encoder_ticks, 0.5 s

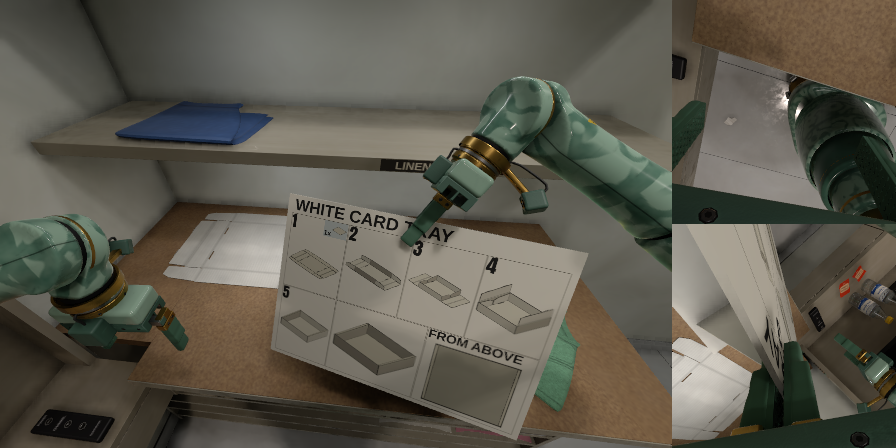R joints 83 34 -61 94 -101 112 -43, 434 -75 358, -31 56 -77, -85 20 49, 3. L joints 28 79 -28 137 118 -116 95, 306 338 207, 0 0 -100, 8 -100 0, 110. Torso joints 378. Base. Head 6 40. Camera 137 8 624, 76 7 -65, 10 -100 0
2988,2435,1358,3115,895,3328,1559,3,2364,2945,1731,3612,3386,731,3128,110,378,0,0,2048,2112,2505

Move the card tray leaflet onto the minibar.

2998,2486,1370,3136,911,3350,1556,0,2365,2945,1731,3613,3387,730,3129,110,378,0,0,2048,2112,2505
